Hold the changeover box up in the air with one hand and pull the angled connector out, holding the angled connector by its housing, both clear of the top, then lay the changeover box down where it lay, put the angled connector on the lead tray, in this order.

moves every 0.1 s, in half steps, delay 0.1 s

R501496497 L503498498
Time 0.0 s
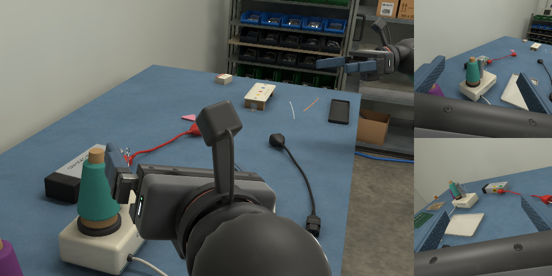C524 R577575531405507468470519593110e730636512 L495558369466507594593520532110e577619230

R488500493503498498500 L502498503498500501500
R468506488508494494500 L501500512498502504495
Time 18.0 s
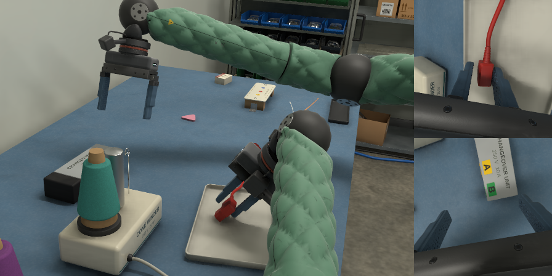C524 R460602508488594469407500537103e591578522 L518627457447581525576559472029e537602319

L528488495
L533484495
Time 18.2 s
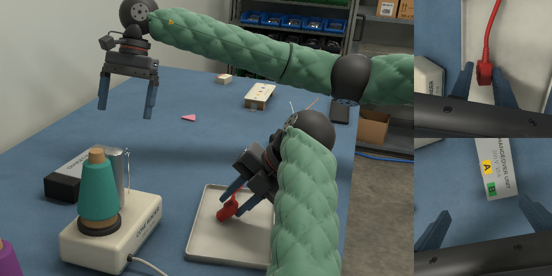C524 R461602507488594469407500537103e591578522 L521626457447581525576559472029e537602319

L530468487e484466498
L528446477500500500513e473444489
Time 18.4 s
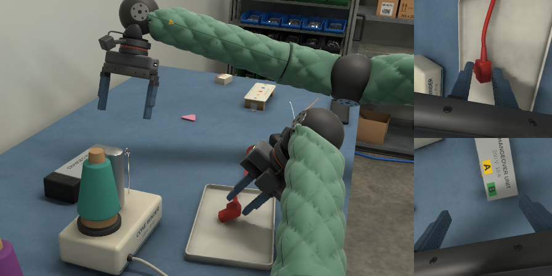C524 R461602507488594469407500537103e591578522 L524623456446581525576559472029e536599319

L527426468
L530416463500500500525e477446484
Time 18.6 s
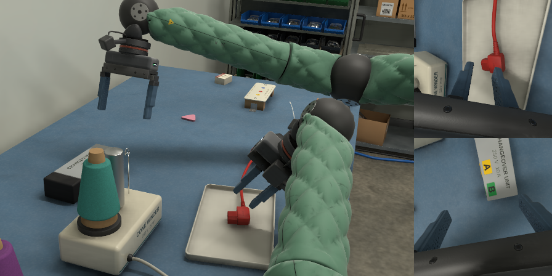C524 R461602507488594469407500537103e591578522 L526616452446581525576559472033e533594317

L528412462e478442481
L524418464500500500506e478436481
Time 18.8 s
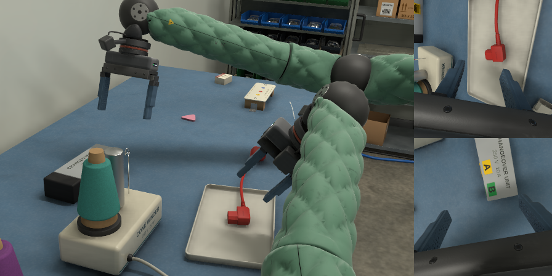C524 R461602507488594469407500537103e591578522 L529607449446580525576559472054e531587315

L522434471e483448485
L515454480e491472494
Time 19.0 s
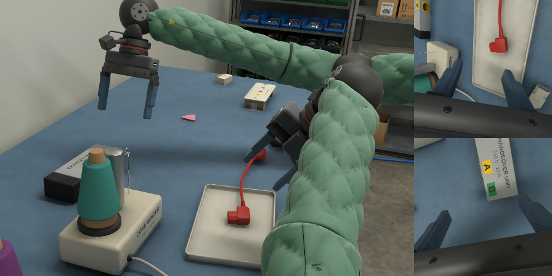C524 R461602507488594469407500537103e591578522 L532600445446580525576559472060e528580313

L508474487
L503488493
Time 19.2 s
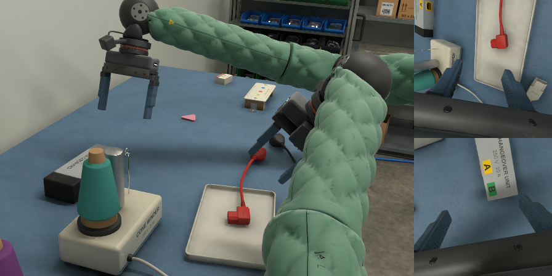C524 R461602507488594469407500537103e591578522 L532597444446580525576559472060e528579313

hold
hold
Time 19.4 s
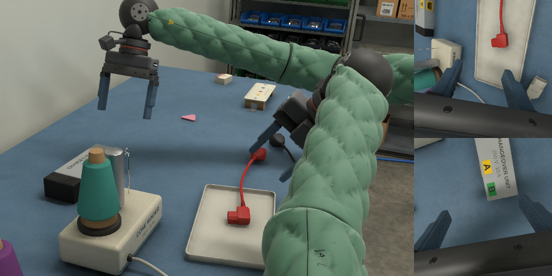C524 R460602507488594469407500537103e591578522 L532597444446581525576559472060e528579312

hold
hold
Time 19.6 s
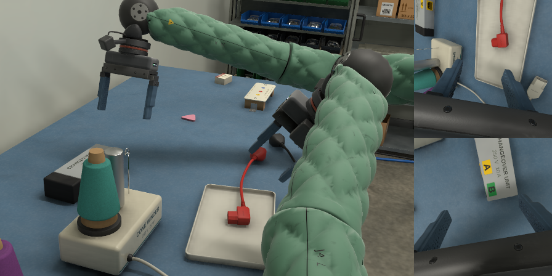C524 R460602507488594469407500537103e591578522 L532597444446581525576559472060e528579312

hold
hold
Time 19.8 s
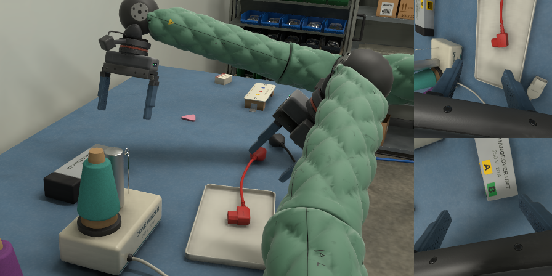C524 R461602507488594469407500537103e591578522 L532597444446581525576559472060e528579312

hold
hold
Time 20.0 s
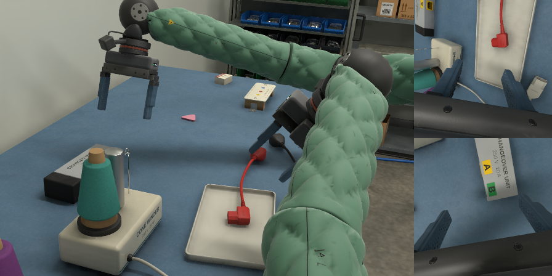C524 R460602507488594469407500537103e591578522 L532597444446581525576559472060e528579312

hold
hold
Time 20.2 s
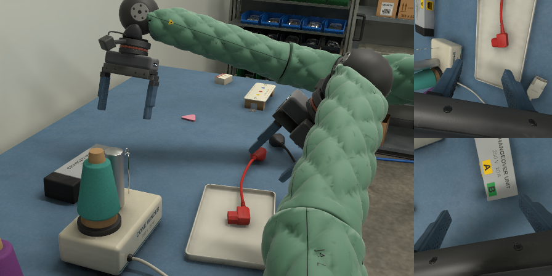C524 R460602507488594469407500537103e591578522 L532597444446581525576559472060e528579312

done
